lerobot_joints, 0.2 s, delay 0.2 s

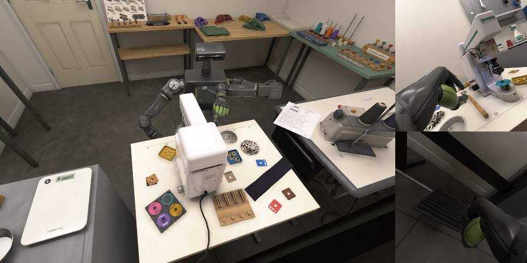R joints 47 46 -106 87 -17 -32 110, 436 -208 253, 9 11 -99, 98 18 11, 0, tips 21 44 80, 17 48 125, 6 44 74, -10 40 66, -22 39 60. L joints 118 28 -90 134 31 -91 111, 447 -7 868, 70 -30 -65, -68 -2 -73, 4, tips 15 -33 124, 16 -61 126, 6 -44 74, -10 -40 66, -22 -39 60. Torso joints 53. Base. Camera 1119 -191 1515, -67 10 -73, 10 99 4
{"right_j1.pos": 47.3, "right_j2.pos": 45.6, "right_j3.pos": -106.4, "right_j4.pos": 87.2, "right_j5.pos": -17.3, "right_j6.pos": -32.1, "right_j7.pos": 110.3, "right_grip.pos": 0, "right_thumb_x.pos": 21.0, "right_thumb_y.pos": 44.3, "right_thumb_z.pos": 80.2, "right_index_x.pos": 17.2, "right_index_y.pos": 47.9, "right_index_z.pos": 124.5, "right_middle_x.pos": 6.0, "right_middle_y.pos": 43.6, "right_middle_z.pos": 74.4, "right_ring_x.pos": -10.1, "right_ring_y.pos": 40.3, "right_ring_z.pos": 66.3, "right_little_x.pos": -22.4, "right_little_y.pos": 38.6, "right_little_z.pos": 59.6, "left_j1.pos": 117.6, "left_j2.pos": 28.2, "left_j3.pos": -90.2, "left_j4.pos": 134.4, "left_j5.pos": 31.0, "left_j6.pos": -90.6, "left_j7.pos": 110.7, "left_grip.pos": 5, "left_thumb_x.pos": 15.3, "left_thumb_y.pos": -32.7, "left_thumb_z.pos": 124.0, "left_index_x.pos": 15.9, "left_index_y.pos": -60.6, "left_index_z.pos": 125.8, "left_middle_x.pos": 6.3, "left_middle_y.pos": -43.7, "left_middle_z.pos": 74.0, "left_ring_x.pos": -9.8, "left_ring_y.pos": -40.3, "left_ring_z.pos": 65.9, "left_little_x.pos": -21.7, "left_little_y.pos": -39.0, "left_little_z.pos": 59.5, "t1.pos": 52.6, "forward.pos": 0.0, "left.pos": 0.0, "turn_left.pos": 0.0}

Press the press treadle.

{"right_j1.pos": 42.0, "right_j2.pos": 34.2, "right_j3.pos": -103.2, "right_j4.pos": 68.5, "right_j5.pos": -23.3, "right_j6.pos": -26.3, "right_j7.pos": 115.7, "right_grip.pos": 0, "right_thumb_x.pos": 20.5, "right_thumb_y.pos": 44.3, "right_thumb_z.pos": 80.4, "right_index_x.pos": 17.0, "right_index_y.pos": 47.7, "right_index_z.pos": 124.8, "right_middle_x.pos": 6.1, "right_middle_y.pos": 43.3, "right_middle_z.pos": 75.3, "right_ring_x.pos": -10.1, "right_ring_y.pos": 40.3, "right_ring_z.pos": 66.3, "right_little_x.pos": -22.4, "right_little_y.pos": 38.6, "right_little_z.pos": 59.5, "left_j1.pos": 117.5, "left_j2.pos": 28.3, "left_j3.pos": -90.3, "left_j4.pos": 134.4, "left_j5.pos": 30.9, "left_j6.pos": -90.6, "left_j7.pos": 110.7, "left_grip.pos": 4, "left_thumb_x.pos": 15.1, "left_thumb_y.pos": -32.5, "left_thumb_z.pos": 123.9, "left_index_x.pos": 15.9, "left_index_y.pos": -61.0, "left_index_z.pos": 125.8, "left_middle_x.pos": 6.2, "left_middle_y.pos": -44.0, "left_middle_z.pos": 73.7, "left_ring_x.pos": -9.7, "left_ring_y.pos": -40.7, "left_ring_z.pos": 65.2, "left_little_x.pos": -21.2, "left_little_y.pos": -39.1, "left_little_z.pos": 59.5, "t1.pos": 52.8, "forward.pos": 0.1, "left.pos": 0.0, "turn_left.pos": 0.0}
